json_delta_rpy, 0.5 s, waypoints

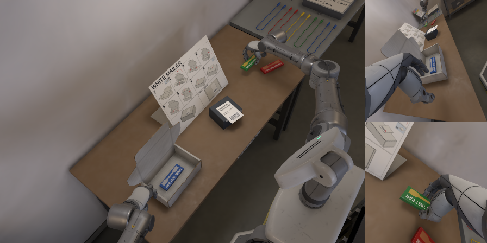R 607 -770 75, 1 0 -100, 99 -14 1, 37, tips 14 24 134, 26 77 135, 7 77 135, -11 47 60. L 528 186 162, 1 -6 -100, -32 95 -6, 62, tips 12 -12 134, 26 -90 136, 7 -90 136, -11 -43 71. Base. Camera 96 428 1376, 37 -43 -82, -81 -58 -7

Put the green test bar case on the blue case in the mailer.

{"right": {"position": {"x": -13.4, "y": 189.5, "z": 27.5}, "rotation": {"roll": 0.2, "pitch": 0.3, "yaw": 1.5}, "grip": 0.21, "thumb": {"thumb_x": 0.0, "thumb_y": 20.0, "thumb_z": -5.0}, "index": {"index_x": -1.2, "index_y": -10.8, "index_z": -2.3}, "middle": {"middle_x": -1.0, "middle_y": -8.8, "middle_z": -2.4}, "ring": {"ring_x": 0.0, "ring_y": 0.5, "ring_z": 0.4}}, "left": {"position": {"x": -0.1, "y": 0.0, "z": 0.0}, "rotation": {"roll": -0.1, "pitch": 0.0, "yaw": 0.0}, "grip": 0.59, "thumb": {"thumb_x": -0.2, "thumb_y": 0.4, "thumb_z": -0.3}, "index": {"index_x": 0.0, "index_y": 0.1, "index_z": 0.0}, "ring": {"ring_x": 0.0, "ring_y": 0.1, "ring_z": 0.0}}}
